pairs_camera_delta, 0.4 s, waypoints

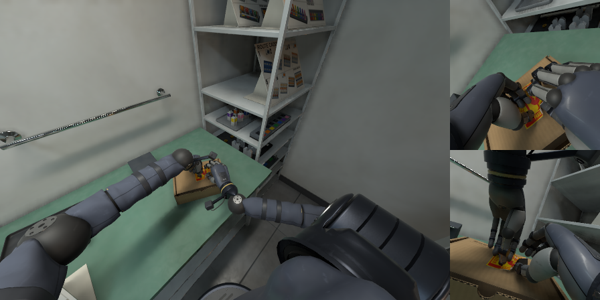R -81 99 698, -53 3 85, -12 -99 -4, 20, tips 15 28 125, 20 63 125, 5 63 125, -13 63 122, -27 65 110. L -117 109 705, 13 75 64, 13 63 -77, 11, tips 15 -34 124, 21 -60 125, 4 -59 124, -13 -61 122, -28 -63 110. Base. Head -34 42. Camera 1442, 0 -75 -67

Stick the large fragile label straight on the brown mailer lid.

R: position x=+3 y=+2 z=-2 rotation rx=-0.1 ry=+0.0 rz=+0.0 grip=-1 thumb thumb_x=+0 thumb_y=+1 thumb_z=+0 index index_x=+0 index_y=+0 index_z=+0 middle middle_x=+0 middle_y=+0 middle_z=+0 ring ring_x=+0 ring_y=-1 ring_z=+0 little little_x=+0 little_y=+0 little_z=+0 | L: position x=+0 y=+5 z=+3 rotation rx=-0.5 ry=+0.0 rz=+0.0 grip=+3 thumb thumb_x=-1 thumb_y=+1 thumb_z=+0 index index_x=+0 index_y=-1 index_z=+1 middle middle_x=-1 middle_y=-3 middle_z=+3 ring ring_x=+0 ring_y=+1 ring_z=+0 little little_x=+0 little_y=+0 little_z=+0 | base forward=+0 left=+0 turn_left=+0.0
